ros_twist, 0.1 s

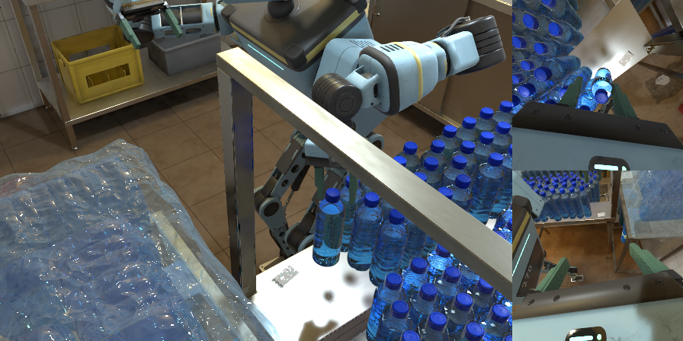R 437 -70 366, -5 81 -59, 99 13 9, 110. L 344 508 240, 2 16 -99, 59 -80 -12, 52. Camera 887 1053 949, -41 -64 -65, -83 55 -1

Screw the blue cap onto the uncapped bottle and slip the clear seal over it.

right_twist: {linear: {x: 0.000, y: 0.000, z: 0.000}, angular: {x: 0.00, y: 0.00, z: 0.00}}
right_gripper: {position: 0.110}
left_twist: {linear: {x: 0.039, y: 0.069, z: -0.036}, angular: {x: 0.39, y: -0.14, z: 1.41}}
left_gripper: {position: 0.052}
